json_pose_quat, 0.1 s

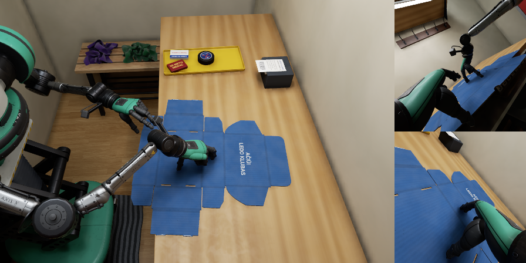R 659 -51 874, 4 1 -100, 94 34 4, 96, tips 14 -14 122, 24 106 124, 6 107 125, -10 40 66, -22 39 60. L 481 78 910, 60 -38 -70, -59 37 -71, 96, tips 15 12 123, 24 -105 124, 6 -106 125, -10 -40 66, -22 -39 60. Base. Camera 635 -650 1775, 3 63 -78, 100 -5 0
{"right": {"position": [0.659, -0.051, 0.874], "rotation": [0.011, 0.573, 0.819, 0.015], "gripper": 0.096, "thumb": [0.014, -0.014, 0.122], "index": [0.024, 0.106, 0.124], "middle": [0.006, 0.107, 0.125], "ring": [-0.010, 0.040, 0.066], "little": [-0.022, 0.039, 0.060]}, "left": {"position": [0.481, 0.078, 0.910], "rotation": [0.188, -0.446, 0.807, -0.338], "gripper": 0.096, "thumb": [0.015, 0.012, 0.123], "index": [0.024, -0.105, 0.124], "middle": [0.006, -0.106, 0.125], "ring": [-0.010, -0.040, 0.066], "little": [-0.022, -0.039, 0.060]}, "base": [0.000, 0.000, 0.000]}

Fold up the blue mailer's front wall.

{"right": {"position": [0.658, -0.052, 0.862], "rotation": [0.013, 0.573, 0.819, 0.016], "thumb": [0.017, -0.011, 0.123], "middle": [0.006, 0.106, 0.125], "ring": [-0.010, 0.039, 0.067], "little": [-0.021, 0.039, 0.060]}, "left": {"position": [0.500, 0.069, 0.890], "rotation": [0.187, -0.446, 0.808, -0.338], "index": [0.023, -0.106, 0.124]}}
